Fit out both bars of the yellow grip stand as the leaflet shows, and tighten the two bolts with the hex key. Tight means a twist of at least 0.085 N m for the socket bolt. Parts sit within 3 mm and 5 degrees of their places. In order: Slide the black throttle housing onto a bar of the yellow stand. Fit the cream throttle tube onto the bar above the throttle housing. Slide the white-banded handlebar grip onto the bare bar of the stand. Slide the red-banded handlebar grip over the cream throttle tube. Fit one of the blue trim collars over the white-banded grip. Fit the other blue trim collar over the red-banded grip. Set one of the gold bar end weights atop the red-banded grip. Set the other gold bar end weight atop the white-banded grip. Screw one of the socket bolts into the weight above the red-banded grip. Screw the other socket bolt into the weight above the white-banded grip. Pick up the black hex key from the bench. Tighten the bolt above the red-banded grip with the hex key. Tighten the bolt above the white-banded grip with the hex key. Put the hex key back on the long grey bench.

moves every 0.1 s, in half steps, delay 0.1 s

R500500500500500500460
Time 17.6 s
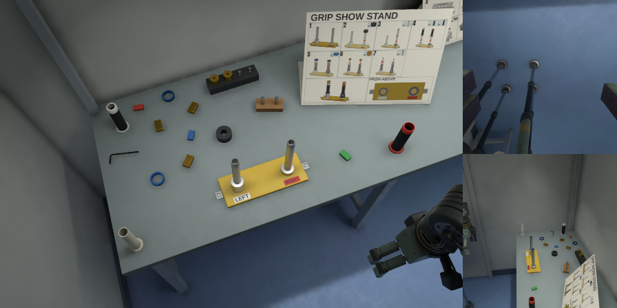C561 R577700298500600500597500526120e628682237

R488504502503502501460e497490493
R470508505507508502460e495482487
R438518511517516504460e493480492
R405528520527522504500e491478504
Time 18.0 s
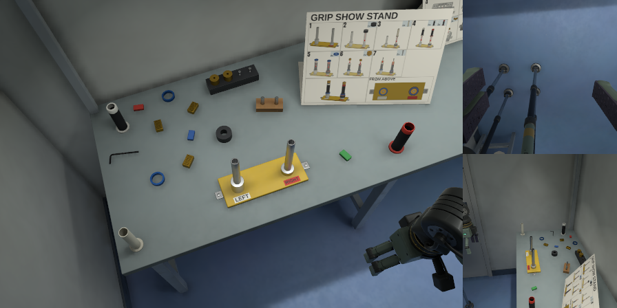C561 R573701299499600503597500522103e627680236

R381536525534528506500e484476525
R369540527538530504500e482488565
R367540528538532504500e474494603
R369540527537532503500e454494636
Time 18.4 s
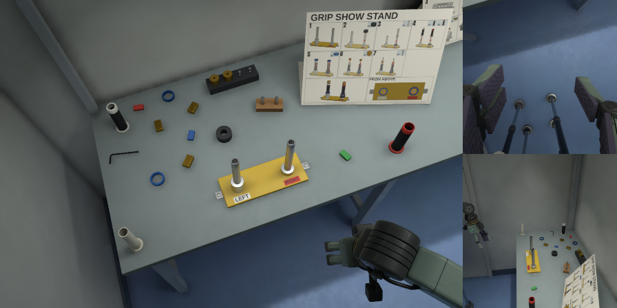C561 R549709304501596527600498502074e624676242

R371538527539530500500e426480647
R370536525538530498500e393468655
R392528521532524498500e389476634
R424520515523516498500e406490599
